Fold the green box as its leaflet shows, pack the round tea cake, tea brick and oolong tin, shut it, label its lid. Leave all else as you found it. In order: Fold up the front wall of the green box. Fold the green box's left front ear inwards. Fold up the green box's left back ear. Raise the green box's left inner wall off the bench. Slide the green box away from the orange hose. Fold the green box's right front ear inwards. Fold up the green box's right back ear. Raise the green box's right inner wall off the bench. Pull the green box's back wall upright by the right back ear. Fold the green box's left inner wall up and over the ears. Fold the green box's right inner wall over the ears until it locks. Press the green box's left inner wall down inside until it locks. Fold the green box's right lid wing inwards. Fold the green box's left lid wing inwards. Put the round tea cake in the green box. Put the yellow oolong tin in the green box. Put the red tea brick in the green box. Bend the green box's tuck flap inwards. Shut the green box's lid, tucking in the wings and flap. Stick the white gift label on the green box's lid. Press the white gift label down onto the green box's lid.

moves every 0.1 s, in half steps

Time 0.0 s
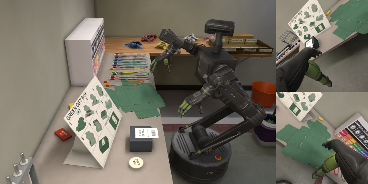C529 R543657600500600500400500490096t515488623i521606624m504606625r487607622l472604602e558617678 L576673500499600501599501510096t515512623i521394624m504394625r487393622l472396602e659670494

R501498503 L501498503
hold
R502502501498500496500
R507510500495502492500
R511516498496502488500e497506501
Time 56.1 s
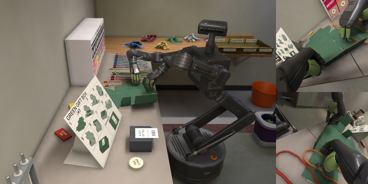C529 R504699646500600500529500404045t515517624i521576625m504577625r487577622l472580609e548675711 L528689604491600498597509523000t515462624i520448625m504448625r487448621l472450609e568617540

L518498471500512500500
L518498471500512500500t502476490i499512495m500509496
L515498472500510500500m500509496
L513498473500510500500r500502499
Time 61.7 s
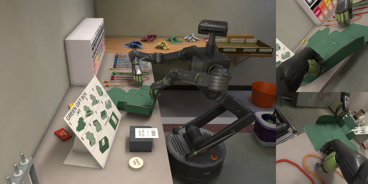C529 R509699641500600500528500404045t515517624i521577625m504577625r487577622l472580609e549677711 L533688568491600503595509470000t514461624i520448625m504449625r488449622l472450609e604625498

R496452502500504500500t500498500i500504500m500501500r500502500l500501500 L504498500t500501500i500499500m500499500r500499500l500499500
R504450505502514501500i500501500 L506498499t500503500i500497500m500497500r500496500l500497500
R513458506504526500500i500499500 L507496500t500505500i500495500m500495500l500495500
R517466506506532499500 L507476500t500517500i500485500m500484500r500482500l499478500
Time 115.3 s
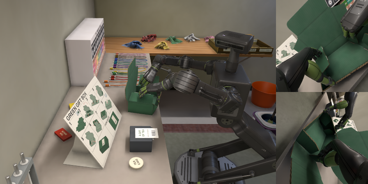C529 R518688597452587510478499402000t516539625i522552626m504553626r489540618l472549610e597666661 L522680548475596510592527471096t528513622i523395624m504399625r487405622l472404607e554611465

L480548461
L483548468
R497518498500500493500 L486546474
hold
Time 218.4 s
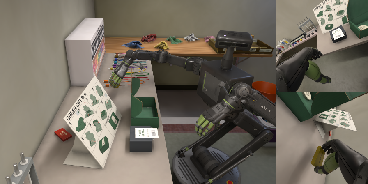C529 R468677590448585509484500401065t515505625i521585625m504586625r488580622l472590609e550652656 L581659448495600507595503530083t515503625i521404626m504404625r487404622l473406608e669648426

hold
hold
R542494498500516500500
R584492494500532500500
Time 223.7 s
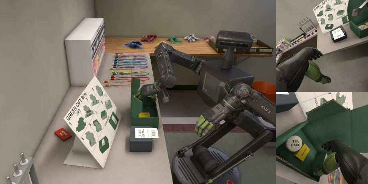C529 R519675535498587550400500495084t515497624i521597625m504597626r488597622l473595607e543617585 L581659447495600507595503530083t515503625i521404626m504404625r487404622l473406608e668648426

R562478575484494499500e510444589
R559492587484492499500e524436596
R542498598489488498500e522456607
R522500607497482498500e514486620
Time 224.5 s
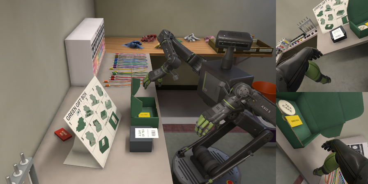C529 R530674578488591539404500471084t515497624i521597625m504597626r488597622l473595607e552609637 L581659448495600507595503530083t515503625i521404626m504404625r487404622l473406608e668648426

R486502607502474501500
R474506604503472502500t500494500i500505500m500506500r500506500l500507497
R459508595503468502500t500491499m500509500r500508500
R448512583505466503500i500506499l500507497
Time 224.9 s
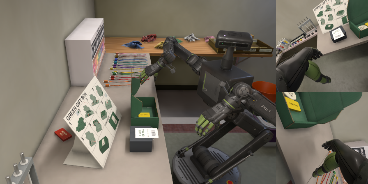C529 R522675599478591536414498450096t515490624i521602625m504604626r488603622l473600605e566629667 L582659448495600507595503530083t515503625i521404626m504404625r487404622l473406608e669649426

R439514570505464503500i500504499r500505500l499505497
R434514560506464506500
R430514555506464506500
R431514553506464506500
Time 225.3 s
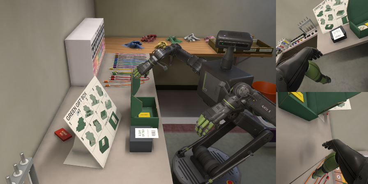C529 R507678611465588531431498428096t515488623i521606624m504606626r488607622l472604602e578645678 L582659448495600507595503530083t515503625i521404626m504404625r487404622l473406608e669649426

R432514551506464506500l500499501
R432514551506464506500
R429512552506462506500l501500500
R429512552503462507500l500501500
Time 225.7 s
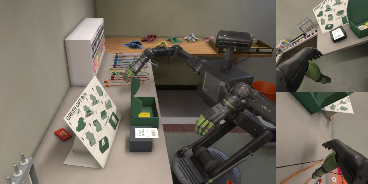C529 R491681623454586523453498412096t515488623i521606624m504606626r488607622l472603603e582649679 L582659448495600507595503530083t515503625i521404626m504404625r487404622l473406608e669649426

R430512550503464507500
R432514551506464506500
R430512550506462506500
R435510546505464508500
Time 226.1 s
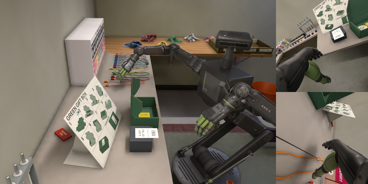C529 R475684634445583511479499402096t515488623i521606624m504606626r488607622l472604602e576645676 L581659448495600507595503530083t515503625i521404626m504404625r487404622l473406608e669649426

R461504528503478507500
R487500509
hold
hold
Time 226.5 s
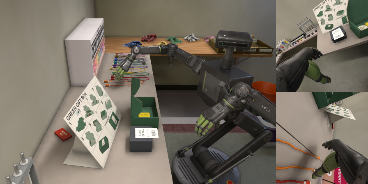C529 R472685636443582508485500401096t515488623i521606624m504606626r488607622l472604602e572644674 L581659448495600507595503530083t515503625i521404626m504404625r487404622l473406608e669649426

hold
hold
R499498497
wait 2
R501500498
hold
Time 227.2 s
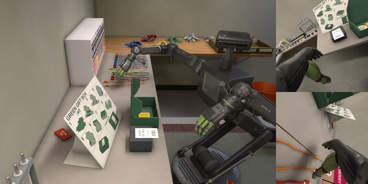C529 R472685635443582508485500401096t515488623i521606624m504606626r488607622l472604602e572644674 L581659448495600507595503530083t515503625i521404626m504404625r487404622l473406608e668649426

hold
B501499503
B503495510
B506490522
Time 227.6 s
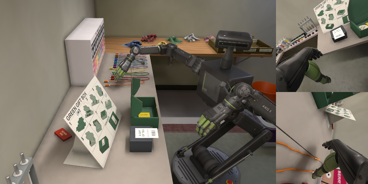C529 R470684633443582507487500401096t515488623i521606624m504606626r488607622l472604602e570644674 L583659447494600507595503532083t515503625i521404626m504404625r487404622l473406608e669649427

B510485534
B514481544
B517477552
B519473560
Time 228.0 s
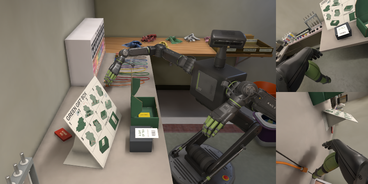C529 R451685614442582499501500400096t515488623i521606624m504606626r488607622l472604602e547644670 L590659447494600506589503545083t515503625i521404626m504404625r487404622l473406608e678649437

B521470567
B523469572
B524469574
B525467577
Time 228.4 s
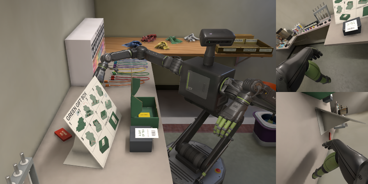C529 R431685585444582488521499402096t515488623i521606624m504606626r488607622l472604602e511644656 L600659448493600505578503562083t515503625i521404626m504404625r487404622l473406608e689649458

B524467576
B524468574
B522470570
B520473563
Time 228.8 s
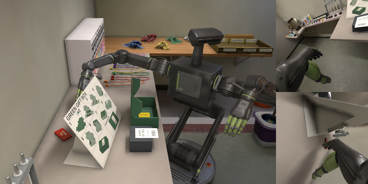C529 R414685542449582474545500411096t515488623i521606624m504606626r488607622l472604602e477644634 L611659452492600503560503580083t515503625i521404626m504404625r487404622l473406608e695649481

B518476556
B515479548
B512483539
B508487529
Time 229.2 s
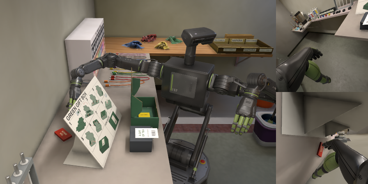C529 R409685517453582467557500418096t515488623i521606624m504606626r488607622l472604602e457644615 L617659455491600502549503587083t515503625i521404626m504404625r487404622l473406608e696649498

B505493517
hold
hold
hold
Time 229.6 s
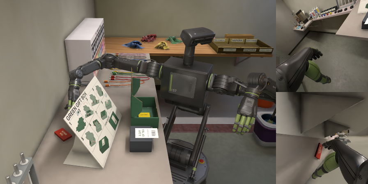C529 R409685513453582466558500419096t515488623i521606624m504606626r488607622l472604602e454644611 L619659455491600501547503588083t515503625i521404626m504404625r487404622l473406608e697649501

hold
hold
hold
hold
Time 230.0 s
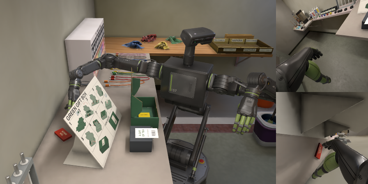C529 R409685513453582466558500419096t515488623i521606624m504606626r488607622l472604602e454644611 L619659456491600501547503588083t515503625i521404626m504404625r487404622l473406608e697649500

R500500496
R497504479500496500500
R494510461499492497500
R492512452499490497500
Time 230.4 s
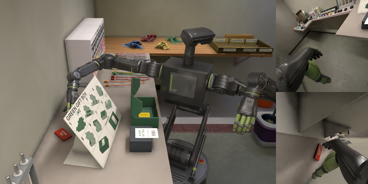C529 R408687507456582464561499421096t515488623i521606624m504606626r488607622l472604602e453643606 L619659456491600501547503588083t515503625i521404626m504404625r487404622l473406608e697649501

R491514451499490497500
R491512451499492497500
R492512452501492498500
R492512452499490497500
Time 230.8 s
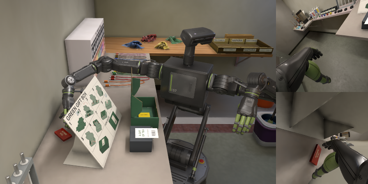C529 R406690497460583462567498426096t515488623i521606624m504606626r488607622l472604602e451643592 L619659455491600501547503588083t515503625i521404626m504404625r487404622l473406608e696649500

R492512452498490499500
R491512454498492499500
R492512457499492497500
R496508473
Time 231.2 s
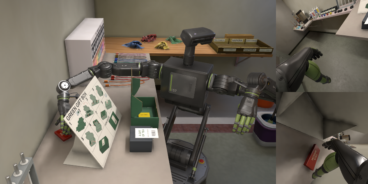C529 R405693488464584459571496430096t515488623i521606624m504606626r488607622l472604602e452646577 L619659455491600501547503588083t515503625i521404626m504404625r487404622l473406608e696649500

hold
R501496503
hold
hold
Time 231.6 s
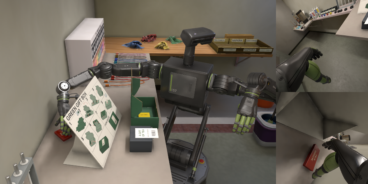C529 R405693486464584459571496430096t515488623i521606624m504606626r488607622l472604602e452646575 L619659455491600501547503588083t515503625i521404626m504404625r487404622l473406608e696649500

hold
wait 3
R501514503e497514501
R500530504502498501500e501526503
R500534504
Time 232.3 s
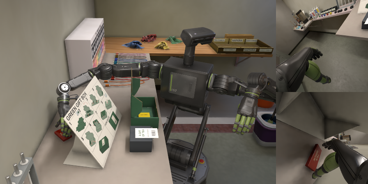C529 R405696487464584459572496430096t515488623i521606624m504606626r488607622l472604602e452649575 L619659455491600501547503588083t515503625i521404626m504404625r487404622l473406608e697649501

R502528501
R502514501
hold
hold
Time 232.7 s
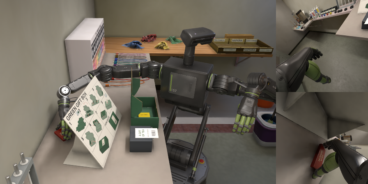C529 R405700487464584459572497431096t515488623i521606624m504606626r488607622l472604602e452651575 L619659455491600501547503588083t515503625i521404626m504404625r487404622l473406608e696649500

Rt500504501i500495501m500496500r500495500l500497502
hold
Rt500508501i500493501m500496500
Rt500507500i500494500m500496499r500496500l501497502
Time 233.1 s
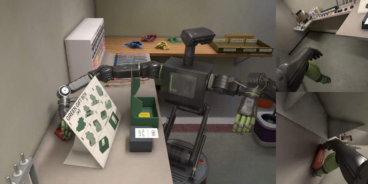C529 R405700487464584459572497431093t515493624i521600625m504602626r488602622l472601604e452651575 L619659455491600501547503588083t515503625i521404626m504404625r487404622l473406608e696649500

Rt500501500i500499500m500496499l501496502
Rm500495500r500496500
Rt500508502i500496501m500499501r500493500l500495502
Rt500518502i499491501m500498500l500496502
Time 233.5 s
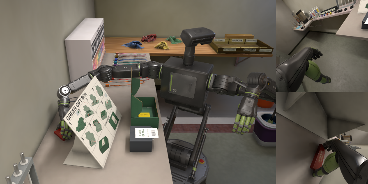C529 R405700487464584459572497431091t515493624i521600625m504599625r488595622l473596607e452651575 L619659455491600501547503588083t515503625i521404626m504404625r487404622l473406608e696649500

Rt500525502i499488502m500496501
Rt501525501i499486502m500494500
Ri500485502m500492500
Rt501522501i500484502
hold
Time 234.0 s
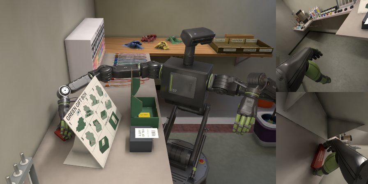C529 R405700487464584459572497431088t515496624i522600625m504600625r488593622l473594607e452651575 L619659455491600501547503588083t515503625i521404626m504404625r487404622l473406608e696649500

hold
R501478503
R502460508500502500500
R506456528500506500500t500522501i498483502m500498501
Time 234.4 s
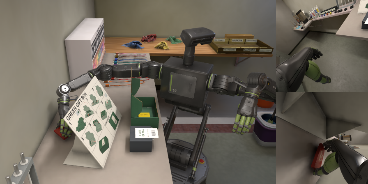C529 R405696488464584459571496430086t515497624i522600625m504596625r488593622l473594607e452649577 L619659455491600502547503588083t515503625i521404626m504404625r487404622l473406608e696649500

R509464549500508500500
R509472560500510500500
R511476564500512500500
R513478562500514500500
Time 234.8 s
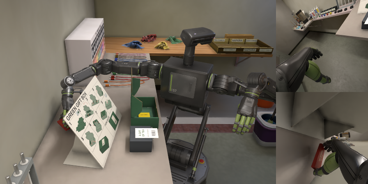C529 R406691498461584462567497426086t514497624i522600625m504596625r488593622l473594607e451646594 L619659455491600501547503588083t515503625i521404626m504404625r487404622l473406608e696649500

R513478562500514500500
R511478564500512500500
R510480559500510500500
R506488535501506498500
